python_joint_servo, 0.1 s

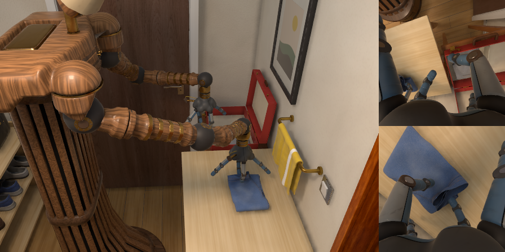R joints -10 65 -97 43 69 -80 -30, 708 100 126, -1 -25 -97, 1 97 -25, 57, tips 0 -38 179, 146 0 157, 0 39 179, -146 0 157. L joints 84 52 -96 114 53 -100 -32, 543 418 249, 0 0 -100, -49 87 0, 50, tips 0 35 179, 146 0 158, 0 -35 179, -146 0 158. Torso joints 549. Base. Camera 381 -1128 1341, 4 81 -58, 100 -5 -1
right.servo_j([-0.179, 1.129, -1.690, 0.752, 1.204, -1.389, -0.518])
right.gripper.move(0.057)
right.move_thumb(0.000, -0.038, 0.179)
right.move_index(0.146, 0.000, 0.157)
right.move_middle(0.000, 0.039, 0.179)
right.move_ring(-0.146, 0.000, 0.157)
left.servo_j([1.459, 0.908, -1.672, 1.983, 0.916, -1.738, -0.561])
left.gripper.move(0.050)
left.move_thumb(0.000, 0.035, 0.179)
left.move_index(0.146, 0.000, 0.158)
left.move_middle(0.000, -0.035, 0.179)
left.move_ring(-0.146, 0.000, 0.158)
torso.move(0.549)
base.move(0.000, 0.000, 0.000)

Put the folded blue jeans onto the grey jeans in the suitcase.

right.servo_j([-0.176, 1.141, -1.717, 0.762, 1.230, -1.380, -0.509])
right.move_thumb(0.000, -0.039, 0.179)
right.move_index(0.146, 0.000, 0.158)
right.move_middle(0.000, 0.038, 0.179)
right.move_ring(-0.146, 0.000, 0.158)
left.servo_j([1.458, 0.909, -1.671, 1.984, 0.918, -1.740, -0.560])
left.move_index(0.146, 0.000, 0.157)
left.move_ring(-0.146, 0.000, 0.157)
torso.move(0.548)
